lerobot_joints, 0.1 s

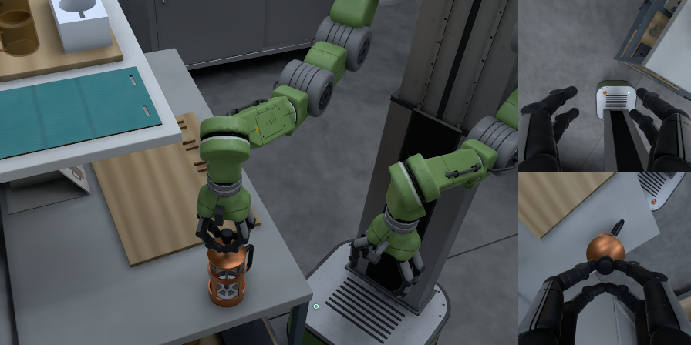R joints -10 26 46 39 123 143 11, 618 -105 1041, 0 0 -100, -53 85 0, 21, tips 19 -17 147, 18 20 146, -18 6 143, -18 -5 143. L joints -8 -32 78 67 122 146 -141, 435 145 986, 1 -2 -100, -2 -100 2, 85, tips 18 54 147, 18 -48 147, -18 -48 147, -18 48 147. Torso joints 801. Base. Camera 1134 372 1901, -57 -44 -69, -65 76 4
{"right_j1.pos": -9.7, "right_j2.pos": 26.2, "right_j3.pos": 46.0, "right_j4.pos": 38.6, "right_j5.pos": 123.4, "right_j6.pos": 143.5, "right_j7.pos": 11.4, "right_grip.pos": 16, "right_thumb_x.pos": 18.9, "right_thumb_y.pos": -16.8, "right_thumb_z.pos": 146.7, "right_index_x.pos": 18.4, "right_index_y.pos": 19.9, "right_index_z.pos": 146.5, "right_middle_x.pos": -18.4, "right_middle_y.pos": 6.4, "right_middle_z.pos": 142.8, "right_ring_x.pos": -18.4, "right_ring_y.pos": -5.1, "right_ring_z.pos": 142.6, "left_j1.pos": -8.0, "left_j2.pos": -31.9, "left_j3.pos": 78.0, "left_j4.pos": 66.6, "left_j5.pos": 122.4, "left_j6.pos": 145.8, "left_j7.pos": -141.0, "left_grip.pos": 68, "left_thumb_x.pos": 18.4, "left_thumb_y.pos": 53.5, "left_thumb_z.pos": 147.5, "left_index_x.pos": 18.4, "left_index_y.pos": -47.6, "left_index_z.pos": 146.8, "left_middle_x.pos": -18.4, "left_middle_y.pos": -47.6, "left_middle_z.pos": 146.8, "left_ring_x.pos": -18.4, "left_ring_y.pos": 47.6, "left_ring_z.pos": 146.8, "t1.pos": 801.0, "forward.pos": 0.0, "left.pos": 0.0, "turn_left.pos": 0.0}

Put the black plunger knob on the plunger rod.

{"right_j1.pos": -8.7, "right_j2.pos": 27.8, "right_j3.pos": 40.1, "right_j4.pos": 44.1, "right_j5.pos": 121.0, "right_j6.pos": 146.5, "right_j7.pos": 36.9, "right_grip.pos": 4, "right_thumb_x.pos": 19.2, "right_thumb_y.pos": -1.9, "right_thumb_z.pos": 140.8, "right_index_x.pos": 16.4, "right_index_y.pos": -3.3, "right_index_z.pos": 138.3, "right_middle_x.pos": -18.4, "right_middle_y.pos": -2.2, "right_middle_z.pos": 138.6, "right_ring_x.pos": -18.4, "right_ring_y.pos": 3.8, "right_ring_z.pos": 138.5, "left_j1.pos": -8.0, "left_j2.pos": -31.8, "left_j3.pos": 78.1, "left_j4.pos": 66.5, "left_j5.pos": 122.4, "left_j6.pos": 145.9, "left_j7.pos": -141.0, "left_grip.pos": 68, "left_thumb_x.pos": 18.4, "left_thumb_y.pos": 51.0, "left_thumb_z.pos": 146.2, "left_index_x.pos": 18.4, "left_index_y.pos": -50.6, "left_index_z.pos": 146.8, "left_middle_x.pos": -18.4, "left_middle_y.pos": -50.6, "left_middle_z.pos": 146.8, "left_ring_x.pos": -18.4, "left_ring_y.pos": 50.6, "left_ring_z.pos": 146.8, "t1.pos": 800.7, "forward.pos": -0.1, "left.pos": 0.0, "turn_left.pos": 0.0}
